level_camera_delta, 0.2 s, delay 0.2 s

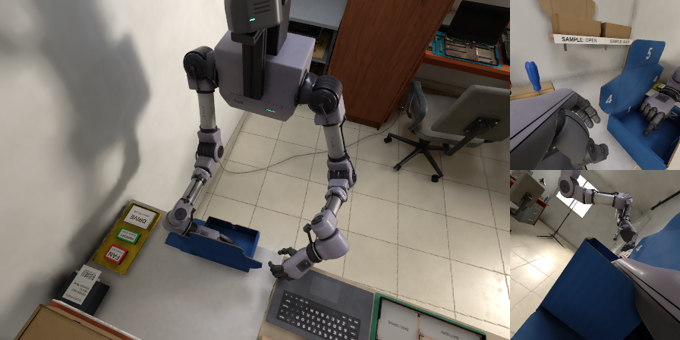R -126 1115 356, 38 91 -15, 86 -41 -30, 0, tips 32 78 95, 26 110 122, 5 40 64, -11 37 59, -27 36 54. L 90 975 261, -50 79 35, 59 1 81, 36, tips 15 -21 124, 23 -72 126, 5 -73 125, -13 -73 121, -34 -73 109. Base. Camera 1921, 1 84 54, 100 -1 0

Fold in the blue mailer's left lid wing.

R505515504504497494500t500497503i500497501m500500500r500500500l500500500 L463506465501497500500t500500500i500500500m500501501r500500500l500500500 B500500500
